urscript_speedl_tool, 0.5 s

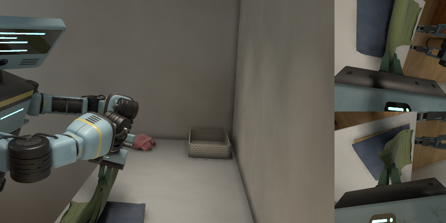R -193 482 1237, -20 95 22, -98 -21 4, 8. L -187 483 1416, -22 95 -20, -97 -21 6, 9. Base. Camera 682, 1 20 98, 100 -3 0

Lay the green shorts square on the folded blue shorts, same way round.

speedl(in_tool([0.011, -0.073, 0.042, -0.08, 0.00, 0.02]), a=5) # right
rq_move(245) # right
speedl(in_tool([-0.008, -0.074, 0.044, -0.07, 0.01, -0.03]), a=5) # left
rq_move(245) # left
set_base([0.000, 0.000, 0.000])
